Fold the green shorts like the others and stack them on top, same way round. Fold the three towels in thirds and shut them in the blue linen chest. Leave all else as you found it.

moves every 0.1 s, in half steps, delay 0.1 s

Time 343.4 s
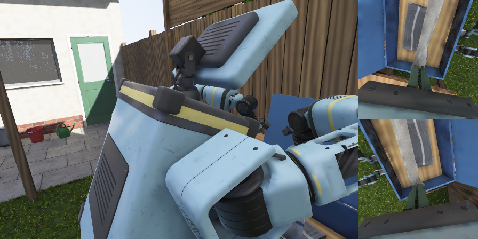C516 R600603410515599507590483541004e599528331 L574603466515599507410516459004e504532507

R535520519503500495500 L535520521503500495500
R540522521503500495500 L539522520503500495500
R542526521503500495500 L542526521503500495500
R542528521503500495500e501516523 L542528521503500495500
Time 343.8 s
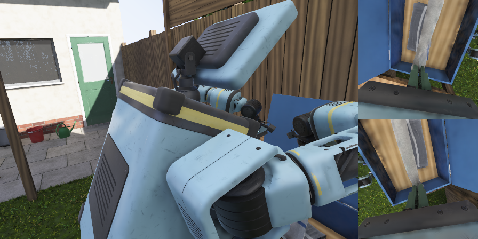C516 R608608414518598508589480541004e599532334 L582608471518598508411520459004e507535506

R542528521503500495500e500514521 L542528521501500496500
R539526520 L539526520501500496500
R536528516501500496500 L536528516503500495500
R534528515 L534528515
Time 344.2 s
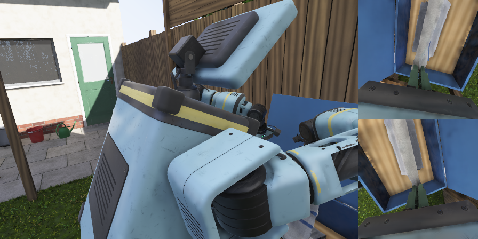C516 R617614418521597509588477541004e600536339 L591614475521597509411523459004e512539503

R533526513503500495500 L533526513501500496500
R531524514 L531524514501500496500
R526524511 L527524513
R515514508501500498500 L515514508501500498500
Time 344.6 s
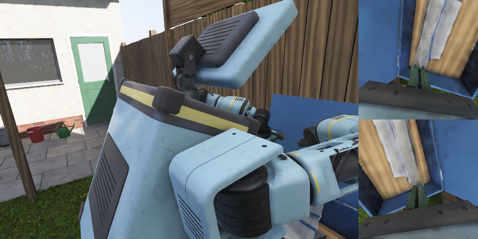C516 R624620422523597511588475541004e600541342 L598620478523597510412525460004e516544501

L505504503
hold
hold
hold
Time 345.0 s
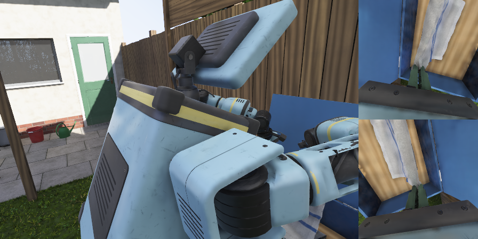C516 R625622422524597511588474540004e600543344 L599621479524597511412526460004e517546500

hold
hold
hold
hold
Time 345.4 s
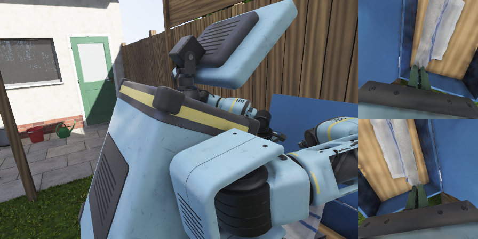C516 R625622422524597511588474540004e600543343 L599622479523597510412526460004e517546500

hold
R507514504499502498500 L507514504501500498500e505502496
R516528510501502498500 L517528509e512512490
R518536511501502498500 L520534513501502498500e514520490
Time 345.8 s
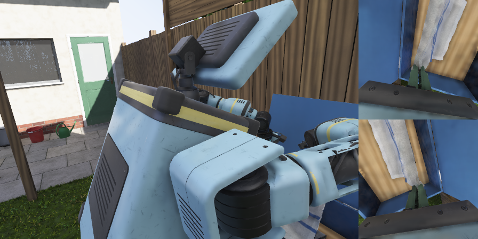C516 R626624423524596511588474540004e600544344 L600624479524596511412527460004e517546500

R517532509 L520532513503502495500
R513534509501500496500 L516536510
R515530508503500495500e497512518 L515530508501500496500
R514532506503502495500e496512516 L514532506503500495500
